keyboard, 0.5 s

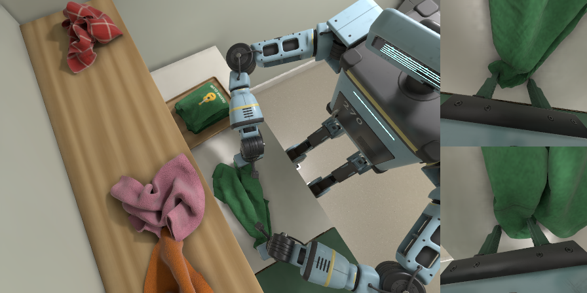R 116 1025 297, 0 100 -1, -91 0 -42, 55. L 190 1028 -31, -1 100 1, 90 0 43, 60. Base. Camera 1044, 0 94 35, 100 0 0

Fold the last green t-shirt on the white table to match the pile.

R> f6 L> f5
